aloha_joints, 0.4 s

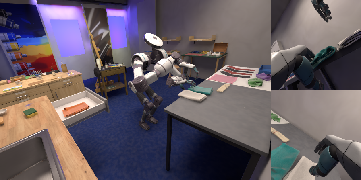R joints 110 45 -60 131 41 -94 67, 702 -91 992, 29 3 -96, 95 6 29, 59, tips 21 18 154, 30 98 155, 6 98 155. L joints 64 37 -70 136 -52 -99 74, 617 92 787, 76 22 -62, -59 -17 -79, 95, tips 21 0 153, 30 -115 155, 6 -116 154. Torso joints 282. Base. Camera 1192 -1222 1407, -70 59 -41, 67 74 -8
[1.111, 0.638, -1.219, 2.377, -0.899, -1.723, 1.287, 0.80, 0.021, 0.000, 0.153, 0.030, -0.115, 0.155, 0.006, -0.116, 0.154, 1.918, 0.791, -1.039, 2.292, 0.716, -1.649, 1.172, 0.50, 0.021, 0.018, 0.154, 0.030, 0.098, 0.155, 0.006, 0.098, 0.155, 0.282, 0.000, 0.000, 0.000]

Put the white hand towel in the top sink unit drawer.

[1.130, 0.636, -1.218, 2.393, -0.882, -1.740, 1.270, 0.79, 0.021, -0.001, 0.153, 0.030, -0.115, 0.155, 0.006, -0.116, 0.154, 1.917, 0.791, -1.040, 2.292, 0.715, -1.647, 1.173, 0.50, 0.022, 0.018, 0.154, 0.030, 0.098, 0.155, 0.006, 0.098, 0.155, 0.282, 0.000, 0.000, 0.000]
